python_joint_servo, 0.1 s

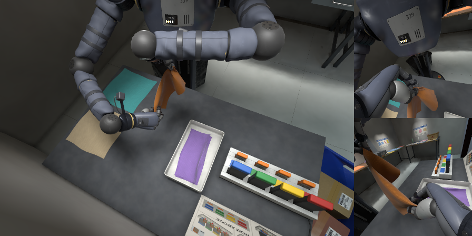R joints 49 35 -59 83 -65 85 157, 406 -84 192, -75 15 -64, 22 97 -3, 0, tips 16 38 125, 25 50 126, 4 47 126, -10 43 56, -22 42 51. L joints 97 8 -89 96 135 -96 -69, 315 -20 362, -2 27 -96, 97 25 5, 0, tips 15 -39 123, 24 -51 126, 5 -49 125, -10 -43 56, -22 -42 51. Torso joints 796. Base. Camera 820 72 891, -47 -9 -88, -7 100 -6
right.servo_j([0.851, 0.613, -1.033, 1.453, -1.130, 1.484, 2.749])
right.gripper.move(0.000)
right.move_thumb(0.016, 0.038, 0.125)
right.move_index(0.025, 0.050, 0.126)
right.move_middle(0.004, 0.047, 0.126)
right.move_ring(-0.010, 0.043, 0.056)
right.move_little(-0.022, 0.042, 0.051)
left.servo_j([1.700, 0.134, -1.546, 1.678, 2.350, -1.671, -1.203])
left.gripper.move(0.000)
left.move_thumb(0.015, -0.039, 0.123)
left.move_index(0.024, -0.051, 0.126)
left.move_middle(0.005, -0.049, 0.125)
left.move_ring(-0.010, -0.043, 0.056)
left.move_little(-0.022, -0.042, 0.051)
torso.move(0.796)
base.move(0.000, 0.000, 0.000)

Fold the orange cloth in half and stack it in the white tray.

right.servo_j([0.868, 0.630, -1.033, 1.475, -1.185, 1.447, 2.733])
right.move_thumb(0.017, 0.059, 0.118)
right.move_index(0.021, 0.040, 0.122)
right.move_middle(0.005, 0.038, 0.120)
right.move_ring(-0.010, 0.044, 0.056)
right.move_little(-0.021, 0.042, 0.051)
left.servo_j([1.682, 0.175, -1.553, 1.723, 2.315, -1.592, -1.160])
left.move_thumb(0.017, -0.056, 0.117)
left.move_index(0.021, -0.041, 0.122)
left.move_middle(0.005, -0.041, 0.120)
left.move_ring(-0.011, -0.044, 0.055)
left.move_little(-0.021, -0.041, 0.051)
